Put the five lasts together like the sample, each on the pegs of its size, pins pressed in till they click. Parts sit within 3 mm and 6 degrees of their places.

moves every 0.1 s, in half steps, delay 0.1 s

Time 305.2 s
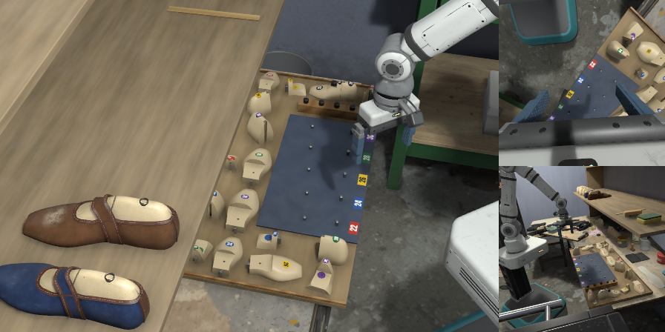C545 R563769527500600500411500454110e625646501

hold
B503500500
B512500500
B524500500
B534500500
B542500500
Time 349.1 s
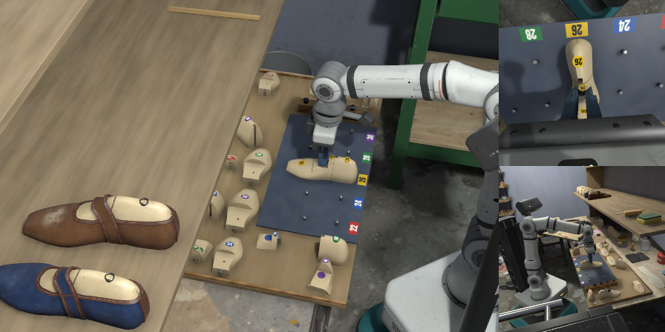C545 R540813566500600501478501403011e622735527

hold
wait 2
R500502500
R500506500502500501510
hold
hold
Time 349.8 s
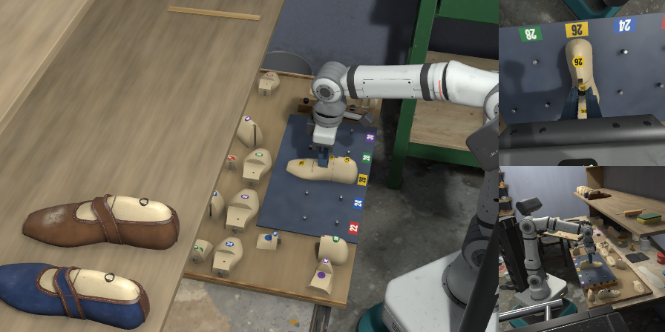C545 R540814566500600501478501403015e622735527

hold
R500496500
R493480499500504500500
R481466497500514500500
R458474493498538499500
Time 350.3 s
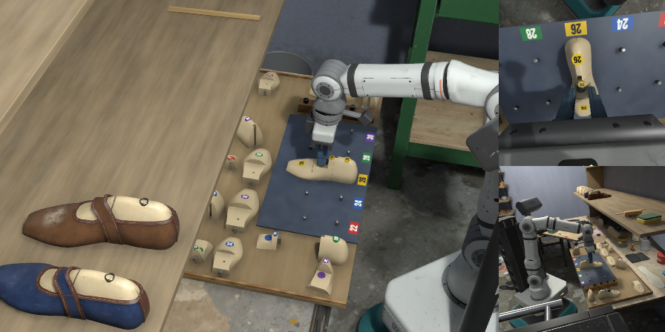C545 R538810566500600501474501404021e622735527

R434494490498562499534
R424508486500578500500
R427512486499588502500
R432510486499592502500
R433510489500592500500
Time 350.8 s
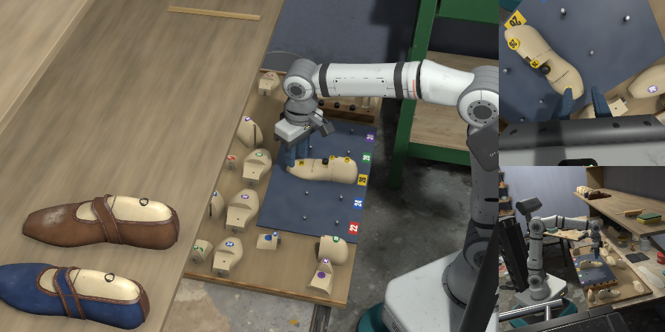C545 R520811563500600500418501443040e607738532

R433510489500592500500
R430512492499590502500
R432510493499576502500
R436508494500560500500
R450508496500540500500
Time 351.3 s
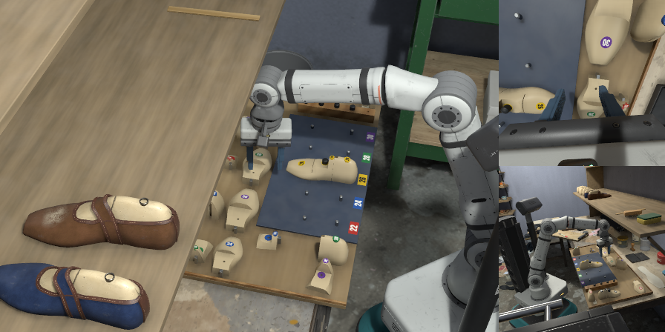C545 R502813560501600500401501511055e591744535

R466506497500524500500
R483502498
hold
hold
hold
R500526500
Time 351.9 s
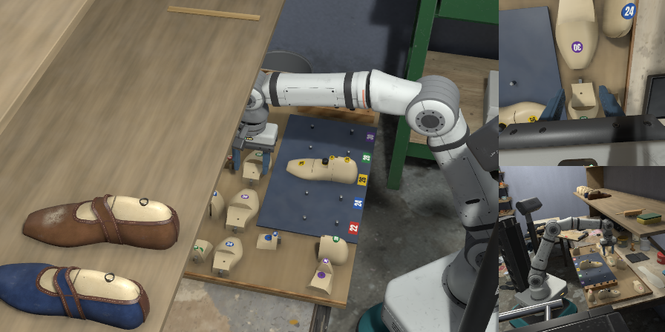C545 R498814560501600500402501522055e587746535

R500550500502502501500
R502550501
R502532501
R500518500
R500510500
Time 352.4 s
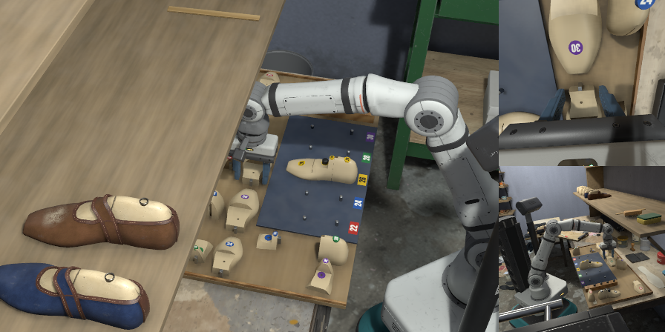C545 R498824560500600501403500523055e586747535

R500504500
R500502500
hold
R500498500500500500460
R500498500500500500460
R500500500500500500460
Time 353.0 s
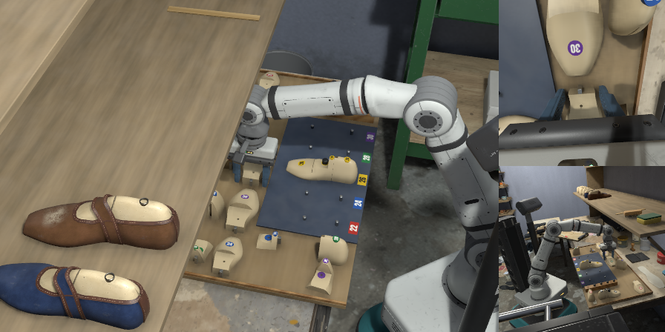C545 R498824560500600501403500523055e586747535

R500500500500500500460
R500500500500500500490
R500500500500500500490
R500500500500500500490
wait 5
R510480501500496500500
R523458501500490500500
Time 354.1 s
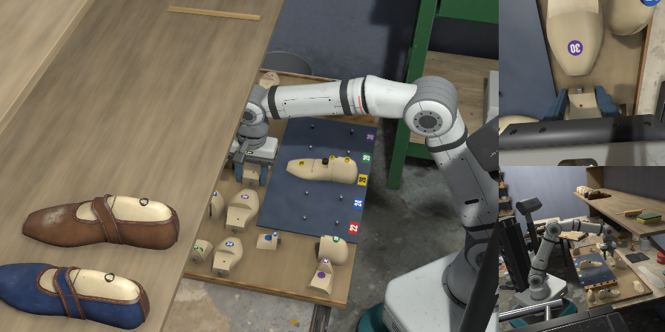C545 R498824560500600501402500522046e586746535

R550444504500472500500
R576448508500450500500
R589454511500432500500
R589464514501424498500
R585474521501418498500
